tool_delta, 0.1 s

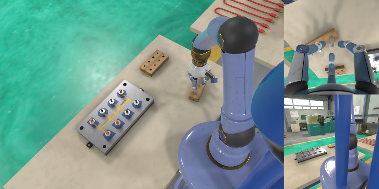R 145 999 689, 0 100 -1, -100 0 -9, 38, tips 0 -27 147, 24 14 146, -23 14 147. Base. Camera 1965, -9 84 54, 99 10 0

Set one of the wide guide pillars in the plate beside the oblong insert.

R499499520500500500490t500504500i496498500m505497500
